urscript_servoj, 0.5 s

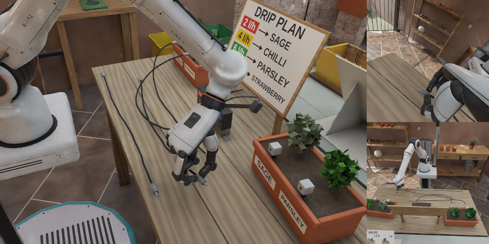R joints 23 35 99 -54 89 137, 458 -310 82, 5 -17 -98, -98 -19 -1, 0, tips 25 51 154, 26 82 157, 9 63 89, -14 60 80, -31 59 72. Torso joints 518. Base. Camera 211 -817 683, 31 75 -59, 92 -38 0
servoj([0.4076, 0.6140, 1.7259, -0.9401, 1.5587, 2.3925])
rq_move(255)
set_thumb([0.025, 0.051, 0.154])
set_index([0.026, 0.082, 0.157])
set_middle([0.009, 0.063, 0.089])
set_ring([-0.014, 0.060, 0.080])
set_little([-0.031, 0.059, 0.072])
set_torso([0.518])
set_base([0.000, 0.000, 0.0000])

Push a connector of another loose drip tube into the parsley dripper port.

servoj([0.4409, 0.5350, 1.7611, -1.1102, 1.3257, 2.1177])
set_thumb([0.027, 0.062, 0.150])
set_index([0.027, 0.072, 0.151])
set_middle([0.009, 0.063, 0.090])
set_ring([-0.015, 0.061, 0.079])
set_little([-0.030, 0.059, 0.073])
